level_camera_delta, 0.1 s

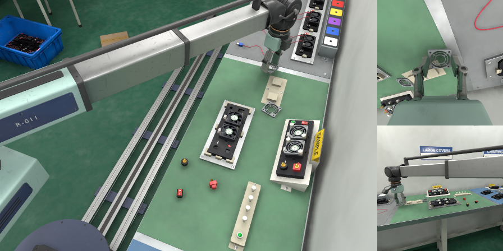R 293 760 861, -2 100 -5, 73 5 68, 49. Base. Camera 796, 0 79 61, 100 0 0

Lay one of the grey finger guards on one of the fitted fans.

R473472455501523499496 B500500500
